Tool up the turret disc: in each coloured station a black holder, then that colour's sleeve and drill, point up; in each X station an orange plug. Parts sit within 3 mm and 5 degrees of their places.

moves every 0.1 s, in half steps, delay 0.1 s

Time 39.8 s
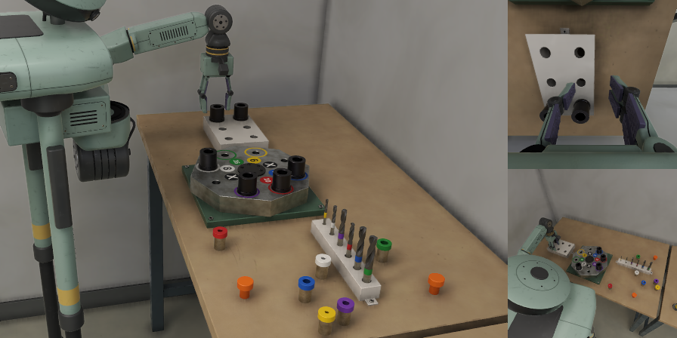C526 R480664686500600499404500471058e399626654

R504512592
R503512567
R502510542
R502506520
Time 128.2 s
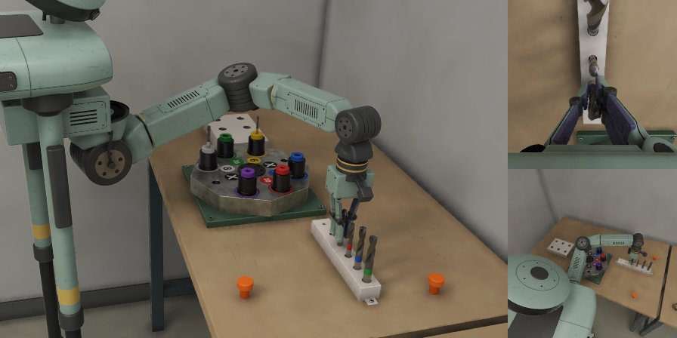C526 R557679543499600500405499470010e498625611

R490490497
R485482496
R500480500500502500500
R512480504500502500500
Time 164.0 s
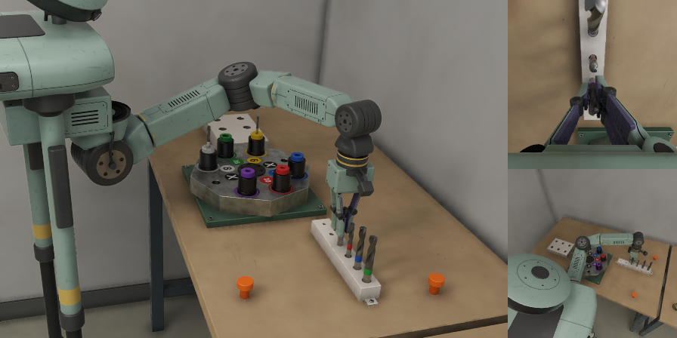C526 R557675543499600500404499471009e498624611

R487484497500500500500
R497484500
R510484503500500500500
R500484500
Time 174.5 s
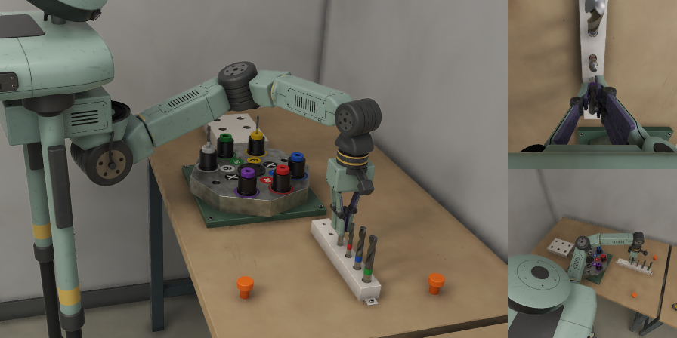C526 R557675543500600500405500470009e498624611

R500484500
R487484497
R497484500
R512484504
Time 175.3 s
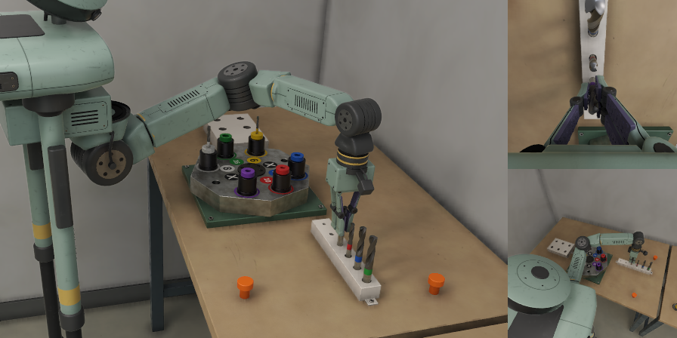C526 R557675543500600500405500470009e498624611

R500484500
R487482497
R497484500
R512484504
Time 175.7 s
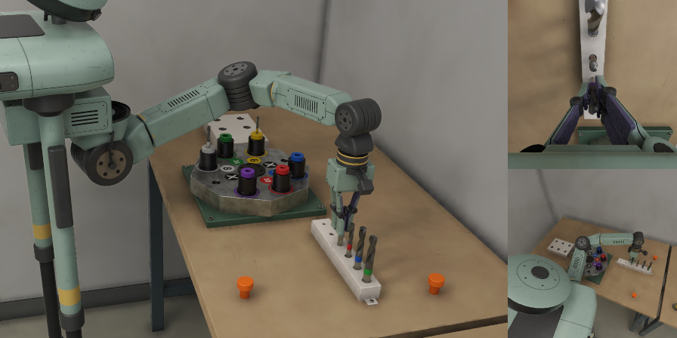C526 R557675543500600500404500470009e498624611

R500482500
R487482497
R497482500
R512482504
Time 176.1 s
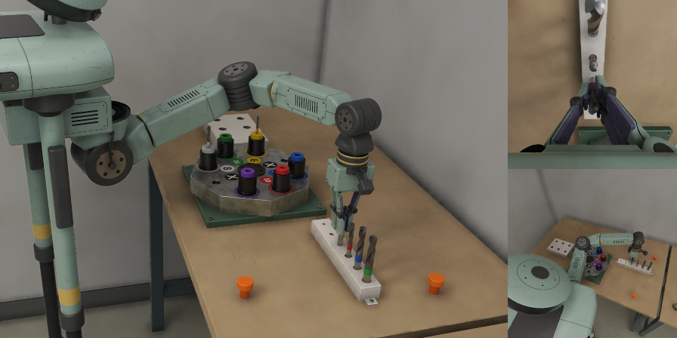C526 R557675543500600500405500470009e498624611

R500482500
R487482497
R497482500
R512484504
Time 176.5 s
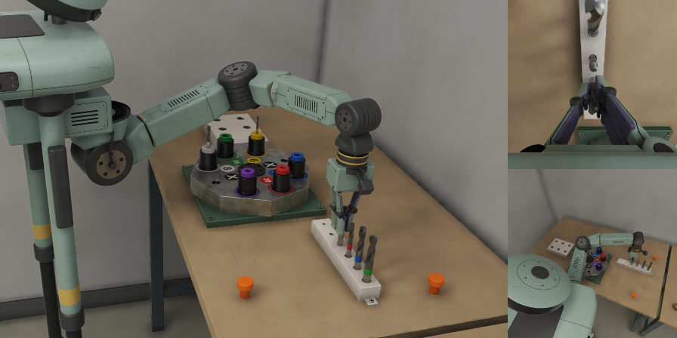C526 R557674543500600500405500470009e498624611

R500482500
R487482497
R497482500
R512482504
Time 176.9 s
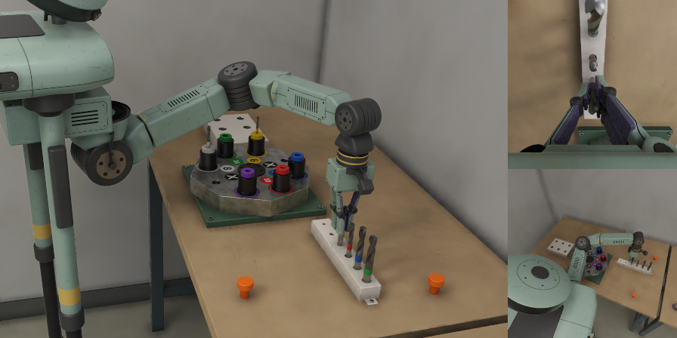C526 R557674543500600500404500470009e498624611

R500482500
R487482497
R497482500
R512482504
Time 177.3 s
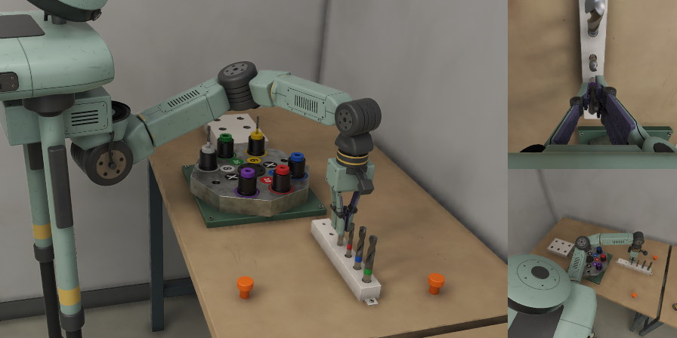C526 R557674543500600500405500470009e498624611

R500482500
R487482497
R497482500
R512482504
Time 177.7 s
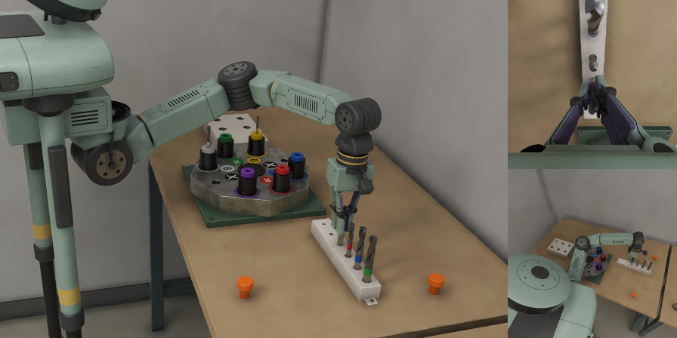C526 R557674543500600500405500470009e498624611

R500482500
R487482497
R497482500
R512482504
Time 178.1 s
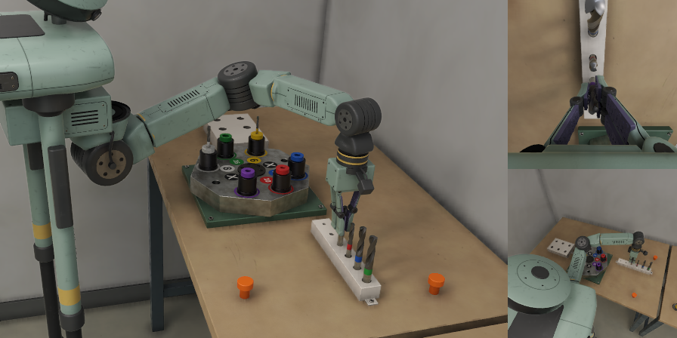C526 R557674543500600500404500470009e498624611

R500482500
R487482497
R497482500
R512482504
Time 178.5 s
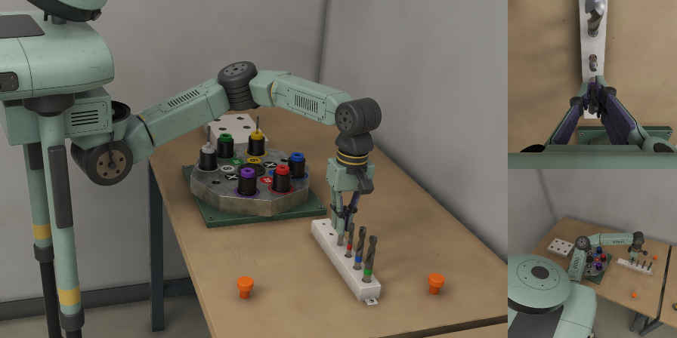C526 R557674543500600500404500470009e498624611

R500482500
R487482497
R497482500
R512482504
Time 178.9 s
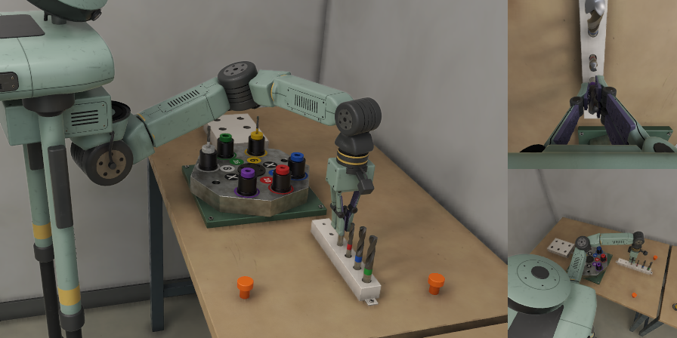C526 R557674543500600500405500470009e498624611

R500482500
R487482497
R497482500
R512482504
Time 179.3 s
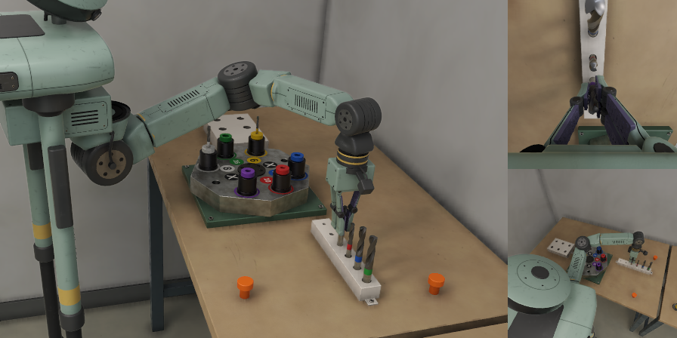C526 R557674543500600500404500470009e498624611

R500482500
R487482497
R497482500
R512482504
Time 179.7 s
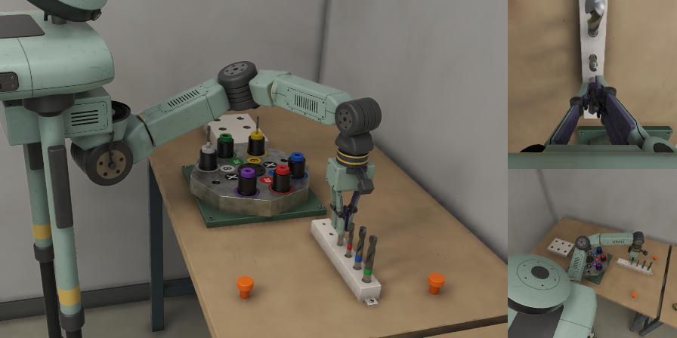C526 R557674543500600500404500470009e498624611

R509482505
R500482500
R497482500
hold
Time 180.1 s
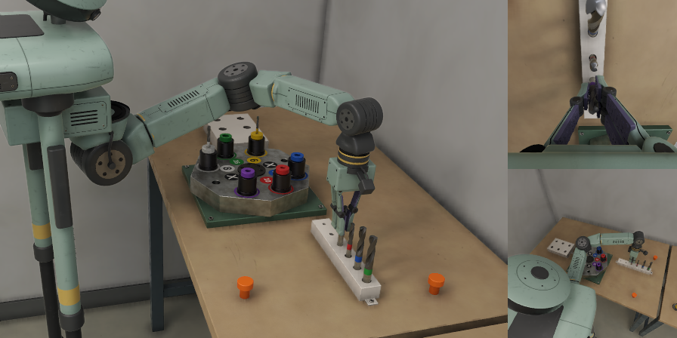C526 R557674543499600500404499471009e498624611

hold
R490484497
R485484496
R500486500
R512486504
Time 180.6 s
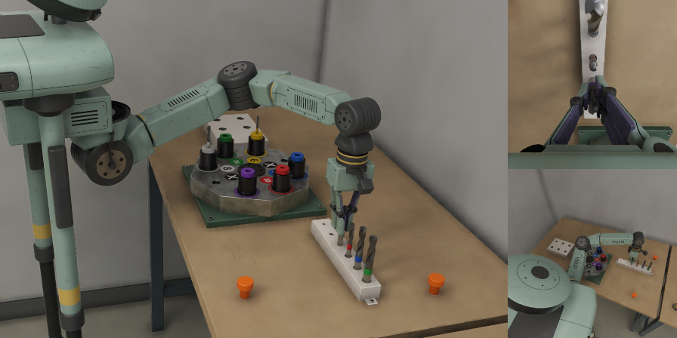C526 R557674543500600500405500470009e498623612

R500486500
R487486497
R497486500
R512486504
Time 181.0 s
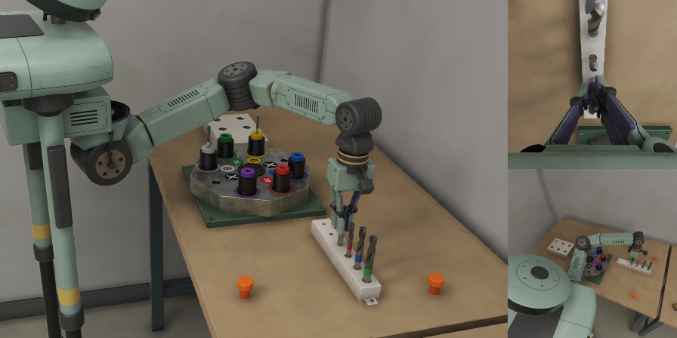C526 R557674543500600500405500470009e498624611

R500486500
R487486497
R497486500
R512486504
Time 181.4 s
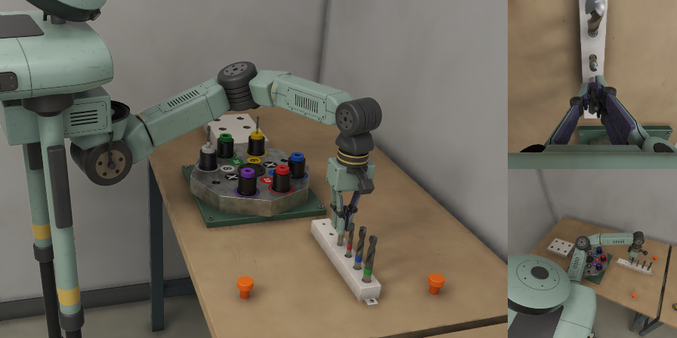C526 R557674543500600500404500470009e498624611

R500486500
R487486497
R497486500
R512486504
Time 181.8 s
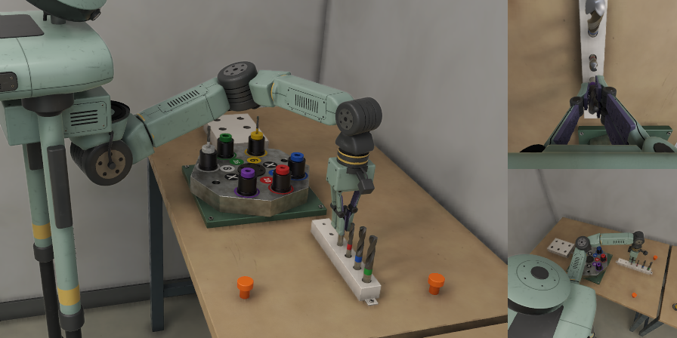C526 R557674543500600500405500470009e498624611

R500486500
R487486497
R497486500
R512486504
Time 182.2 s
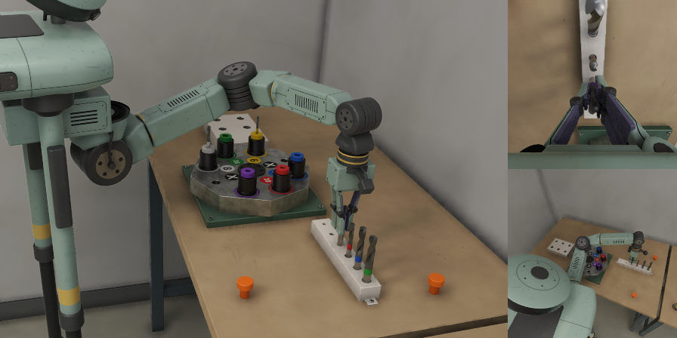C526 R557674543500600500404500470009e498624611

R500486500
R487486497
R497486500
R512486504
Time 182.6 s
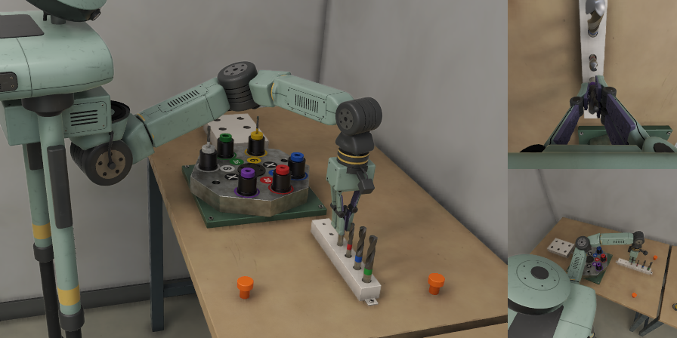C526 R557674543500600500405500470009e498624611

R500486500
R487486497
R497486500
R512486504
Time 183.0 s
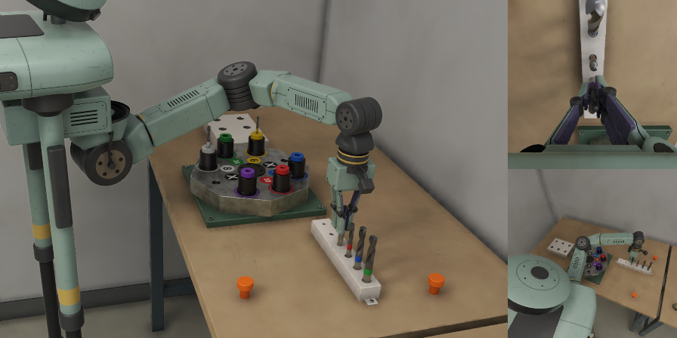C526 R557674543500600500405500470009e498624611

R500486500
R487486497
R497486500
R512486504
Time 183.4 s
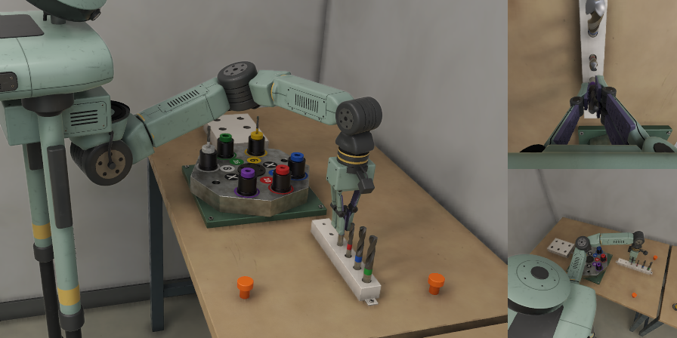C526 R557674543500600500404500470009e498624611

R500486500
R485486496
R497486500
R512486504
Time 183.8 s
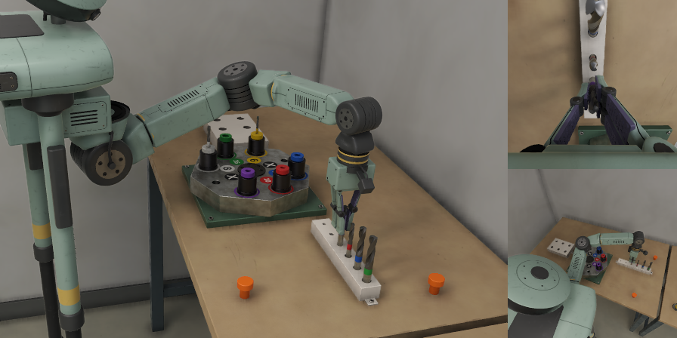C526 R557674543500600500405500470009e498623611

R500486500
R485486496
R497486500
R512486504
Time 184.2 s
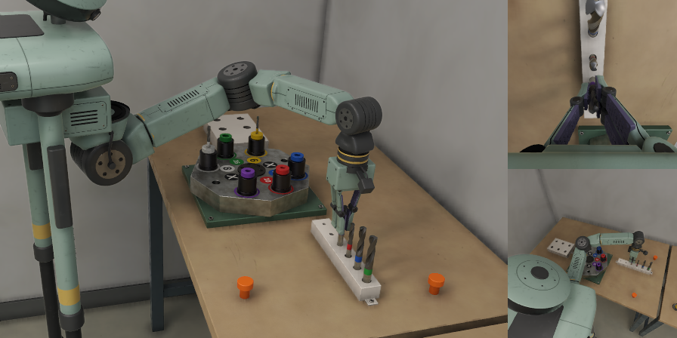C526 R557674543500600500405500470009e498623611

R500486500
R485486496
R497486500
R512486504
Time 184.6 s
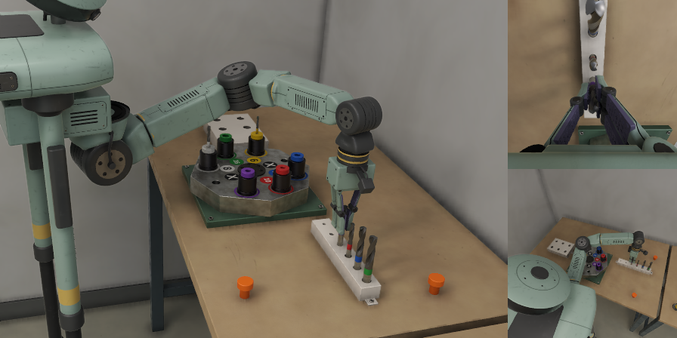C526 R557674543500600500405500470009e498623611

R500486500
R485486496
R497486500
R512488504
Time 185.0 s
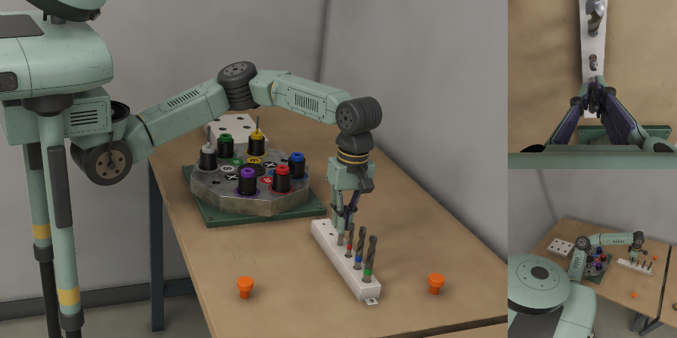C526 R557674543500600500405500470009e498623611

R500486500
R485486496
R497486500
R512488504
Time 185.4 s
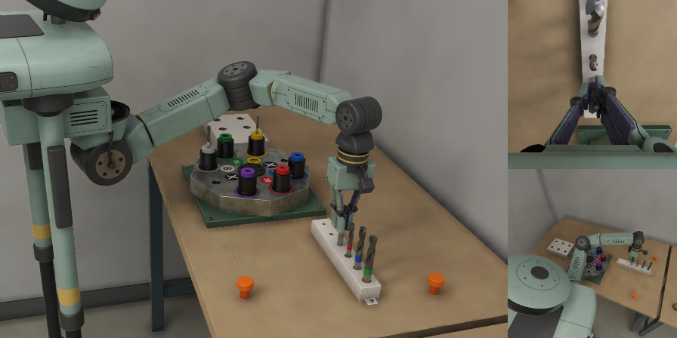C526 R557674543500600500405500470009e498623611

R500488500
R485488496
R497488500
R512488504
